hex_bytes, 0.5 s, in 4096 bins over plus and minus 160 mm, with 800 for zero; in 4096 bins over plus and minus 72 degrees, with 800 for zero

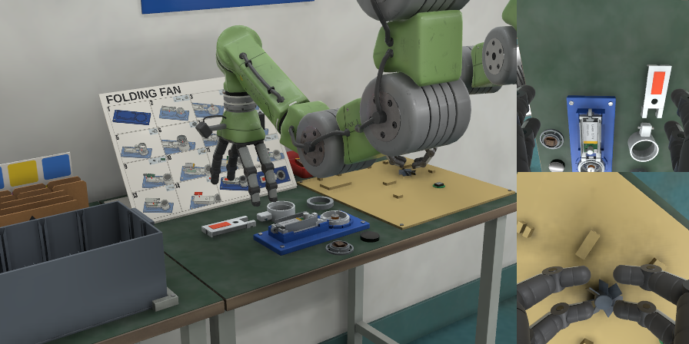R 367 526 1631, 0 100 0, 93 0 -36, 18, tips 18 -18 130, 18 17 130, -18 17 130, -18 -17 130. L -41 417 1202, -1 100 0, -54 0 84, 126, tips 19 74 147, 18 -74 147, -18 -74 146, -18 74 147. Base. Camera 1327, -1 31 95, 100 3 0

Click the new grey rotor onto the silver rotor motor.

8057F885880A8007B3E0F8008418008007D28008007D080480082C808800800800800800800000800800800800800800800800800800800800800800800
